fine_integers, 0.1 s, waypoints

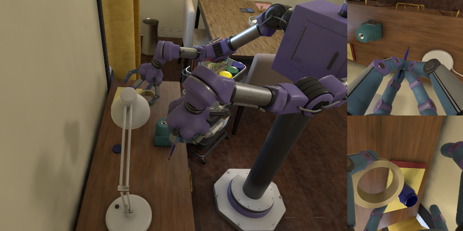R 635 -523 122, 43 -18 -88, 29 -90 33, 158, tips 0 -81 181, 97 0 179, 0 97 179, -68 0 178. L 755 -32 318, -4 -28 -96, -33 91 -25, 6, tips 0 11 179, 14 2 181, -2 -14 180, -11 -1 179. Camera 1130 386 926, -47 -57 -68, -82 57 8
63463,-52338,12229,27643,5278,5817,15817,0,-8073,18149,9678,-19,17922,-21,9704,17902,-6847,13,17842,75457,-3250,31826,4929,-29886,4103,551,0,1110,17857,1352,197,18059,-208,-1402,18019,-1121,-59,17932

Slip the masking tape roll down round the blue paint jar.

66070,-60021,15289,27675,3935,5556,14428,0,-7189,18165,9639,-19,17871,-22,9648,17911,-5772,-734,17720,75388,-3220,31887,4927,-29884,4095,0,0,910,17657,464,-40,17610,34,-583,17580,-593,-49,17588
